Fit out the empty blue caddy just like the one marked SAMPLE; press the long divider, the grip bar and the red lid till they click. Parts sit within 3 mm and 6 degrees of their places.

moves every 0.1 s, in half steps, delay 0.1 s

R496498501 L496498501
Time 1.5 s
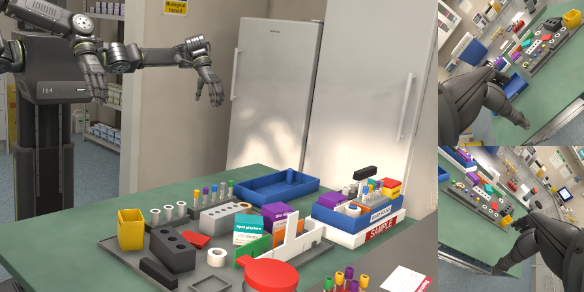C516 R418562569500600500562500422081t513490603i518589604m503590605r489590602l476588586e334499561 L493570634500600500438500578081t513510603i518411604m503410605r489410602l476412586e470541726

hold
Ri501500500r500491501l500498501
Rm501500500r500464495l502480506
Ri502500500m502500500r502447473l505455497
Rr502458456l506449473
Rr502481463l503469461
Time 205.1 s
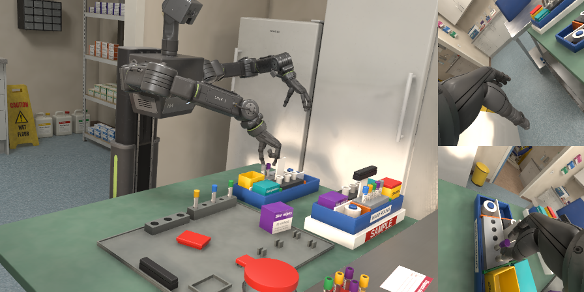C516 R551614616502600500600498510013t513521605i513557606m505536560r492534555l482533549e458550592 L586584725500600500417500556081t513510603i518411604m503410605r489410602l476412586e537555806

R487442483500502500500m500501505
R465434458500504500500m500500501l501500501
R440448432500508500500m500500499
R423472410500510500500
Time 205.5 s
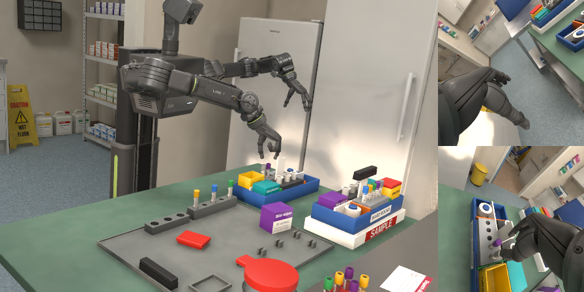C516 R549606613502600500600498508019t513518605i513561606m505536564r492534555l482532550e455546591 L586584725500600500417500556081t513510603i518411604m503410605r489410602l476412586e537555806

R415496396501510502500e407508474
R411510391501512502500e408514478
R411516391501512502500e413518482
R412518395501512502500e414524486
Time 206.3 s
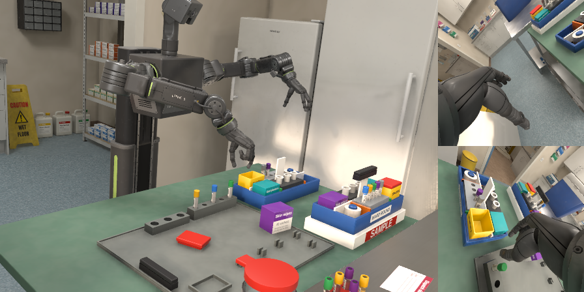C516 R524608583501600500600499497019t513517605i513561606m505536563r492534555l482532550e428550585 L586584725500600500417500556081t513510603i518411604m503410605r489410602l476412586e537555806

R462508455501504502500
hold
R488500489500502500500
R495500497
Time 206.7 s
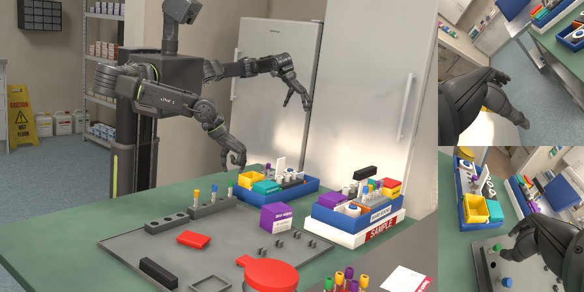C516 R519609575500600501600500495019t513517605i513561606m505536563r492534555l482532550e423552585 L586584725500600500417500556081t513510603i518411604m503410605r489410602l476412586e537555806

hold
hold
R499516502
R497532505
R497546505
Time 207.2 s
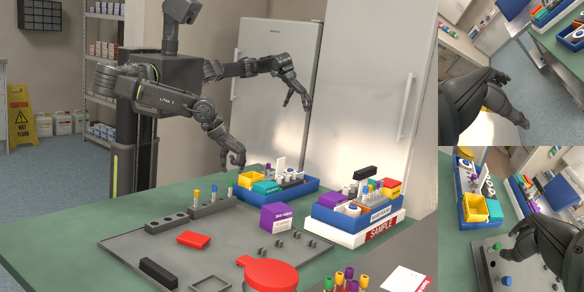C516 R519610575500600500600500495019t513517605i513561606m505536563r492534555l482532550e423553585 L586584725500600500417500556081t513510603i518411604m503410605r489410602l476412586e537555806

R497548503t500504500i500495500
R499542502t500506500i500493500
R498532501498500501500i500493500
R498520501t500505500i500493500
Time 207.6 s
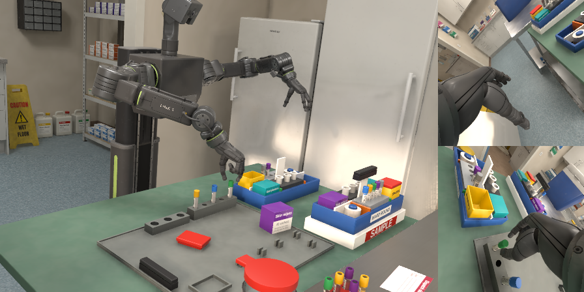C516 R519617576500600500600500495014t513521605i513557606m505536563r492534555l482532550e423555585 L586584725500600500417500556081t513510603i518411604m503410605r489410602l476412586e537555806

Rt500505500i501493500
Rt500505500i501493500
Rt500501499i500496499
Rt501505498i501493497m500500499l500500499
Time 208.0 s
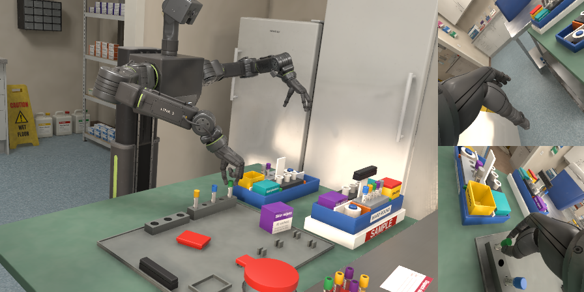C516 R519619576500600500600500495006t513525605i513551607m505536563r492534555l482532550e424556585 L586584725500600500417500556081t513510603i518411604m503410605r489410602l476412586e537555806

Rt501511497i502489496m500500497r500500498l500500498
Rt501514496i502488496
Rt501514496m500500497r500500497l501500498
Rm500500497l501500498
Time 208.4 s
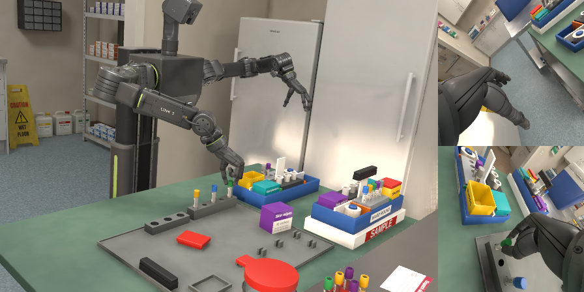C516 R519619575500600500600500495005t513526604i514549606m505536560r492534554l482532549e424556585 L586584725500600500417500556081t513510603i518411604m503410605r489410602l476412586e537555806

Ri502488495r500500498
Rm500500497r500500498l500500498
hold
R499494502i502488496m500500497r500500498l500500498
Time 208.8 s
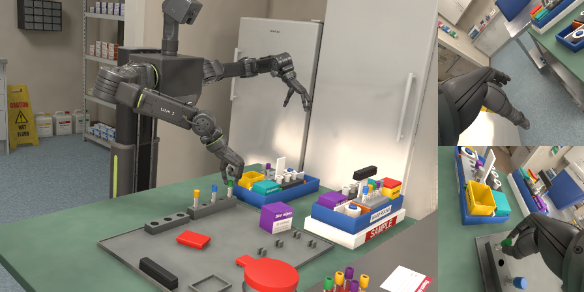C516 R519619575500600500600500495005t513526604i513549605m505537557r492534551l483533546e424556585 L586584725500600500417500556081t513510603i518411604m503410605r489410602l476412586e537555806

R499472502e498488501
R499444502m500500498r500500498l500501498e492476502
R499408502e489466503
R501382504e491462505
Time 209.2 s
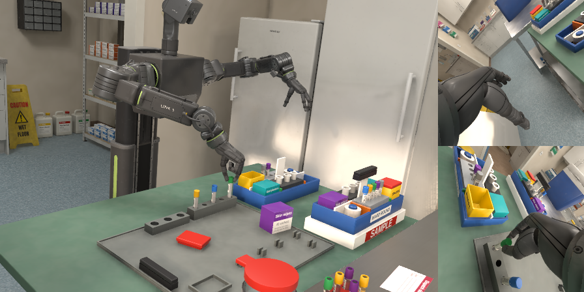C516 R519613576500600499600500495004t513526604i514549606m505537554r492534549l482533544e423553585 L586584725500600500417500556081t513510603i518411604m503410605r489410602l476412586e537555806

R509368516t502512496m500501499r499501499l500501499e504456505
R521366529500498500500
R541382554500494500500
R558402576502492499500
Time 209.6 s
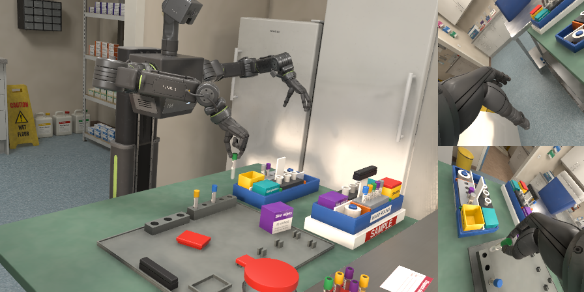C516 R520596578500600499600500495005t513526604i513549606m505538553r491534548l482534543e423548586 L586584725500600500417500556081t513510603i518411604m503410605r489410602l476412586e537555806

R574428595502490499500r500501499l500501500
R582446605502490499500e588456515
R585458610500490500500
R588462612500490500500
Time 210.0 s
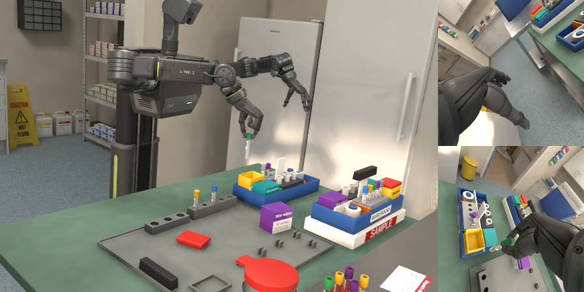C516 R533584594500600500600500500005t513526604i513549606m505538553r491535547l482535543e435540588 L586584725500600500417500556081t513510603i518411604m503410605r489410602l476412586e537555806

R588464612500490500500
R588470612502490499500e603470536
R585496608502490499500e599480539
R576526600501490498500
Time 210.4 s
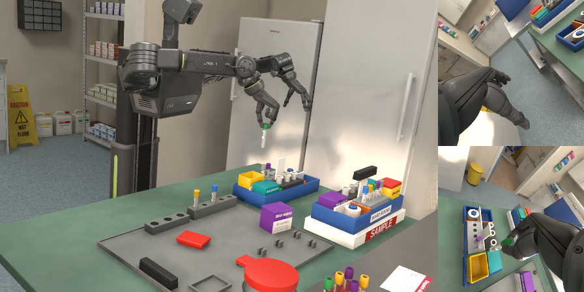C516 R545580609499600500600501505005t513526604i513549606m505538553r491535547l482535543e447536591 L586584725500600500417500556081t513510603i518411604m503410605r489410602l476412586e537555806

R556566575499492498500
R535598548
R515610523
R503608510e522542498
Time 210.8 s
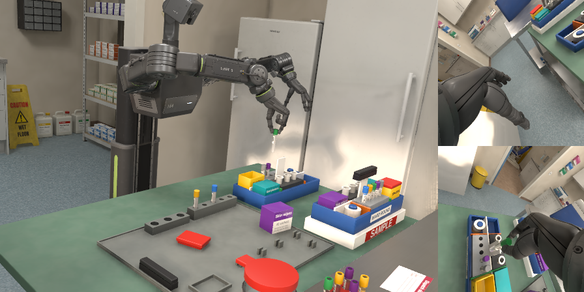C516 R555589620499600500600501509005t513526604i513549606m505538553r491535547l482535543e459537596 L586584725500600500417500556081t513510603i518411604m503410605r489410602l476412586e537555806

R499590504e514532498
R497572503
R496548501
hold
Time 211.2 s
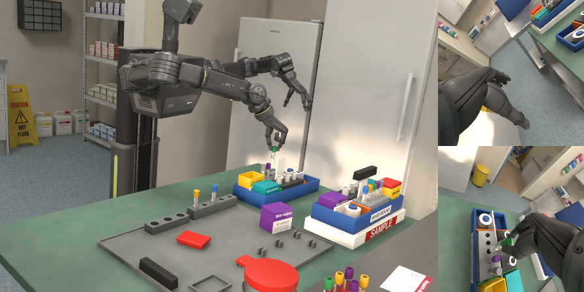C516 R555604621500600500600500509005t513526604i513549606m505538553r491535547l482535543e462543595 L586584725500600500417500556081t513510603i518411604m503410605r489410602l476412586e537555806

hold
hold
hold
hold
hold
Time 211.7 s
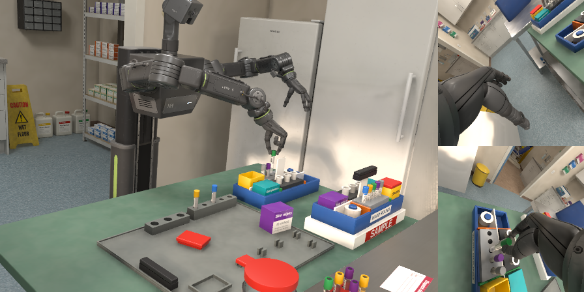C516 R555605621500600500600500509005t513526604i513549606m505538553r491535547l482535543e462544595 L586584725500600500417500556081t513510603i518411604m503410605r489410602l476412586e537555806

hold
R498498499
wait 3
R496500499499498498500
R495504497499498496500
R497510497
R497518497499500496500
R498528499
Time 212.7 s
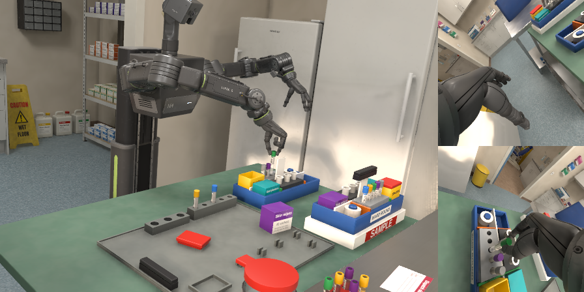C516 R555607620501600500599499510005t513526604i513549606m505538553r491535547l482535543e462544595 L586584725500600500417500556081t513510603i518411604m503410605r489410602l476412586e537555806

R496536501
R496536501
R498532501t501509498i501490497r500501500
R498522501t500503499i500497499r500501500
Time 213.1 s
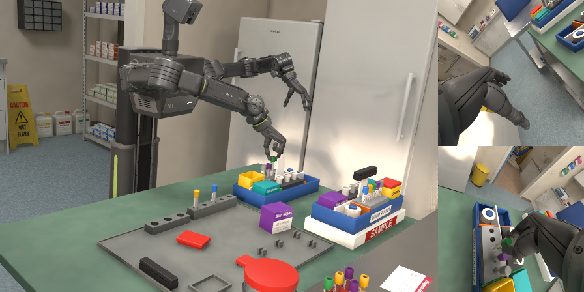C516 R555611620502600499600498510005t513526604i513549606m505538553r492535547l482535543e462546595 L586584725500600500417500556081t513510603i518411604m503410605r489410602l476412586e537555806

R498514501t500499500i500501500r500499500
Rt500499500r500499500
Rt500498500i500502500
Rt500498500i500502500
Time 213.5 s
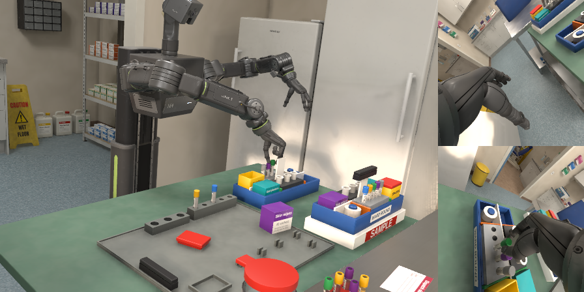C516 R555614621502600499600498510008t513524604i513551606m505538553r492535547l482535543e463548595 L586584725500600500417500556081t513510603i518411604m503410605r489410602l476412586e537555806

Rt500496500i500506500m500500501r500500501l500499501
Rm500499504r500498502l500500502
Rt500499500r500499505l500499503
Ri499501499m500499506l501498504
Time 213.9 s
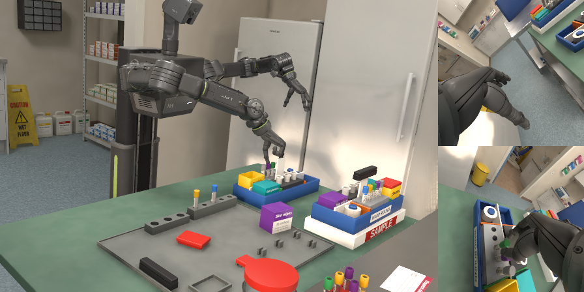C516 R555614621502600499600498510014t513521604i513557606m505537556r492534550l482535545e463548595 L586584725500600500417500556081t513510603i518411604m503410605r489410602l476412586e537555806

Rr500500503l501498504
Rm500500504r500500502l500500502
Rm500501504r500500502l500500501
R498486499t500496500i500504500l500500502
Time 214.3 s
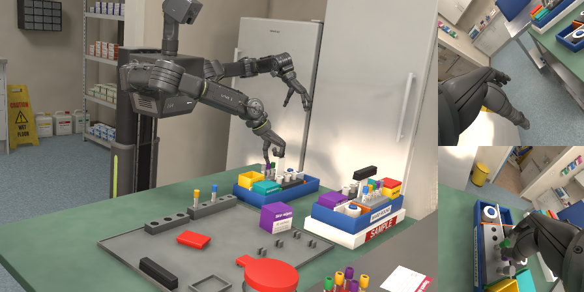C516 R555614621502600499599498510013t513521604i512557605m505536561r492534553l482533548e463548595 L586584725500600500417500556081t513510603i518411604m503410605r489410602l476412586e537555806

R498462499r500500502
R487440485t500497500e480470496
R464430463500502500500e454466485
R439440435500504500500e427474474
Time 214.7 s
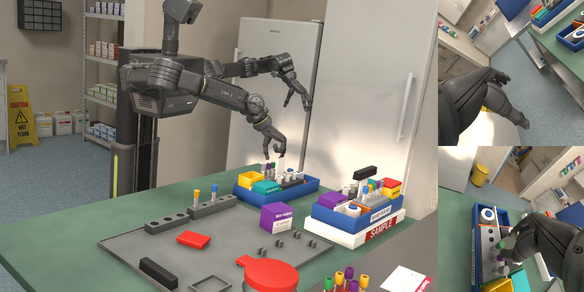C516 R554607619502600499600498510019t513518604i512561605m505537563r492534555l482533550e460545594 L587584725500600500417500556081t513510603i518411604m503410605r489410602l476412586e537555806

R420460413501506502500m500500499e409490467
R409482398501506502500e400506465
R405494393501506502500e397514468
R403502393501506502500e396520473
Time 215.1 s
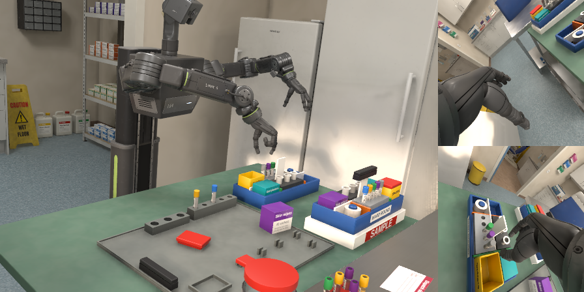C516 R543602607502600499600498507019t513518604i512561605m505537562r492534555l482533550e450543590 L586584725500600500417500556081t513510603i518411604m503410605r489410602l476412586e537555806

R403504393501506502500e398524478
R403506393501506502500e404524485
R403506393501506502500e407524490
R403506393501508502500e411524495
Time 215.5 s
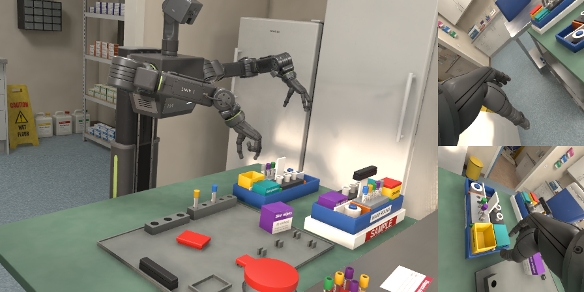C516 R527603588501600500600499503019t513518604i512561605m505537562r492534555l482533550e430547586 L586584725500600500417500556081t513510603i518411604m503410605r489410602l476412586e537555806

R403506393e420522499
R403506391501508502500
R405506391
R405506393501508502500
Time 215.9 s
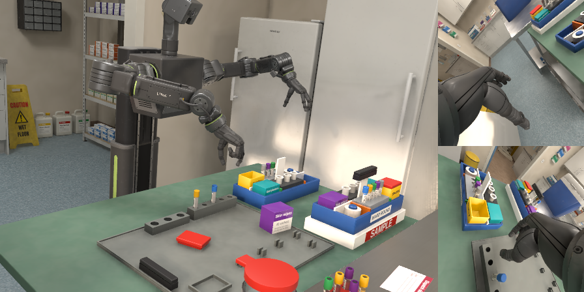C516 R515604573501600500600499500019t513518604i512561605m505537562r492534555l482533550e420550585 L586584725500600500417500556081t513510603i518411604m503410605r489410602l476412586e537555806

R406506397
R413506405498506501500
R422508415498506501500
R438516431
